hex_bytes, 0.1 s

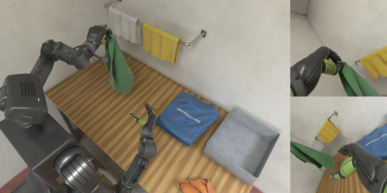R -29 817 597, -61 8 79, 79 -1 61, 80, tips 14 -1 124, 21 94 125, 4 94 125, -13 95 121, -28 94 107. L -176 541 843, 31 53 79, -20 85 -49, 0, tips 16 -45 121, 21 -61 126, 3 -59 125, -12 -53 121, -27 -55 110. Base. Camera 1924, 0 76 65, 100 0 0

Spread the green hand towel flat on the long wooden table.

8008008008008008002CC800800800800800800800800800800800800800800800800800800800800800FFF800800800800800800800800800800800800800800800800800800
